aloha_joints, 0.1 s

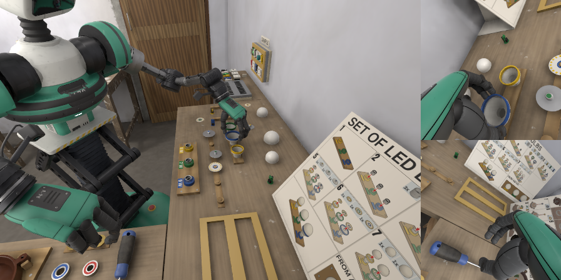R joints 32 43 -1 115 57 -92 -3, 506 -276 955, 1 0 -100, 89 45 1, 32, tips 15 23 124, 24 71 125, 6 70 125, -10 40 66, -22 39 59. L joints 35 45 -23 107 41 -74 20, 557 250 857, 0 -1 -100, -99 17 0, 56, tips 15 -10 124, 24 -81 126, 6 -80 125, -10 -40 66, -22 -40 59. Torso joints 225. Base. Camera 797 -351 1297, -40 71 -58, 89 46 -6
[0.603, 0.791, -0.409, 1.864, 0.719, -1.289, 0.351, 0.58, 0.015, -0.010, 0.124, 0.024, -0.081, 0.126, 0.006, -0.080, 0.125, -0.010, -0.040, 0.066, -0.022, -0.040, 0.059, 0.551, 0.746, -0.021, 2.013, 0.990, -1.598, -0.046, 0.33, 0.015, 0.023, 0.124, 0.024, 0.071, 0.125, 0.006, 0.070, 0.125, -0.010, 0.040, 0.066, -0.022, 0.039, 0.059, 0.225, 0.000, 0.000, 0.000]

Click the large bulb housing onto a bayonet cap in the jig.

[0.603, 0.791, -0.409, 1.864, 0.719, -1.289, 0.351, 0.38, 0.017, -0.043, 0.118, 0.023, -0.065, 0.124, 0.006, -0.068, 0.122, -0.010, -0.040, 0.063, -0.021, -0.040, 0.057, 0.551, 0.747, -0.021, 2.013, 0.990, -1.598, -0.046, 0.34, 0.015, 0.023, 0.124, 0.024, 0.071, 0.125, 0.006, 0.070, 0.126, -0.010, 0.040, 0.066, -0.021, 0.039, 0.059, 0.225, 0.000, 0.000, 0.000]
